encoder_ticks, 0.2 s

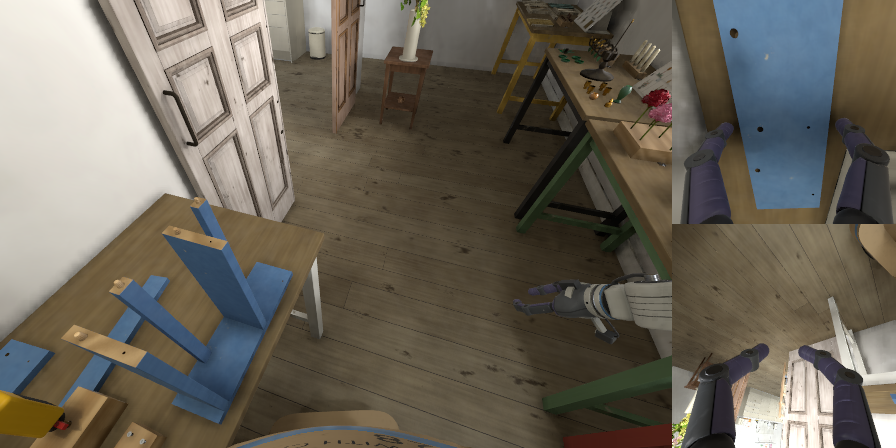R joints 27 80 -62 101 -25 -10 -22, 371 -459 85, 48 16 -86, -46 88 -9, 34, tips 0 -26 146, 0 25 146. L joints 42 74 -109 33 -30 40 150, 140 748 30, 0 0 -100, -27 -96 0, 122, tips 0 69 146, 0 -69 147. Torso joints 607. Base. Camera 93 -2 674, 66 -2 -75, -4 -100 0
2350,2962,1337,3201,1764,1929,1794,34,0,-26,146,0,25,146,2524,2887,803,2423,1707,2503,3753,122,0,69,146,0,-69,147,607,0,0,2048

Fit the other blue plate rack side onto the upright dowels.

2350,2963,1337,3201,1765,1929,1794,34,0,-26,146,0,25,147,2478,2852,813,2373,1745,2525,3779,121,0,69,146,0,-68,147,607,0,0,2048
